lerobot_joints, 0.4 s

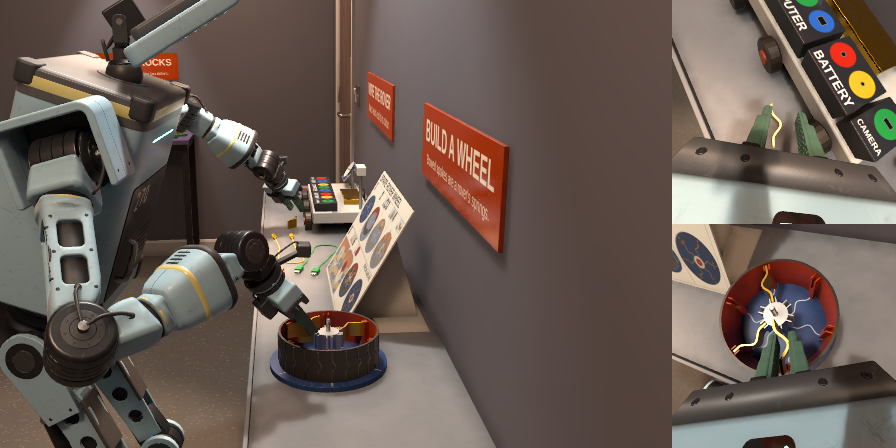R joints 34 49 -32 131 -140 71 19, 433 -201 95, 50 34 -80, 56 -83 0, 14. L joints 80 94 -98 78 -132 29 80, 351 812 66, 37 55 -75, 84 -54 2, 33. Torso joints 467. Camera 496 -1443 630, -1 96 -27, 100 1 0
{"right_j1.pos": 34.1, "right_j2.pos": 49.3, "right_j3.pos": -32.5, "right_j4.pos": 130.7, "right_j5.pos": -139.6, "right_j6.pos": 70.9, "right_j7.pos": 18.7, "right_grip.pos": 13, "left_j1.pos": 79.6, "left_j2.pos": 93.8, "left_j3.pos": -98.4, "left_j4.pos": 78.1, "left_j5.pos": -132.4, "left_j6.pos": 29.2, "left_j7.pos": 80.3, "left_grip.pos": 30, "t1.pos": 466.6}

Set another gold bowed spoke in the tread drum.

{"right_j1.pos": 32.7, "right_j2.pos": 49.4, "right_j3.pos": -32.8, "right_j4.pos": 130.0, "right_j5.pos": -140.6, "right_j6.pos": 69.3, "right_j7.pos": 18.3, "right_grip.pos": 0, "left_j1.pos": 79.6, "left_j2.pos": 93.8, "left_j3.pos": -98.4, "left_j4.pos": 78.1, "left_j5.pos": -132.4, "left_j6.pos": 29.2, "left_j7.pos": 80.3, "left_grip.pos": 30, "t1.pos": 466.6}
